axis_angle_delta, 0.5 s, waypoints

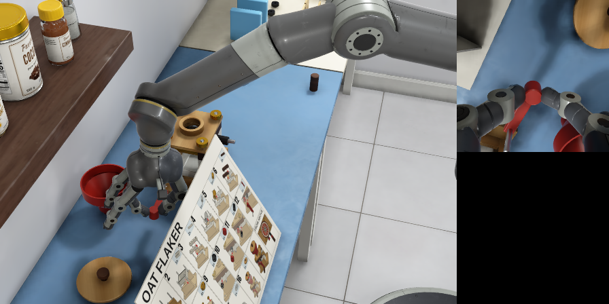R 734 302 103, 10 2 -100, 84 54 9, 15, tips 0 -20 175, 30 98 175, 0 18 177, -30 94 176. Base. Camera 236 1090 1098, 28 -68 -67, -93 -38 -1

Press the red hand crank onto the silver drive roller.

position: 1.1 -7.8 9.4; rotation: 0.37 -0.65 -0.67 24.4; gripper: 0.0; thumb: 0.0 2.2 -1.0; index: 0.0 -0.2 0.1; middle: 0.0 -3.5 -1.8; ring: 0.0 0.1 0.0
base: 0.0 0.0 0.0
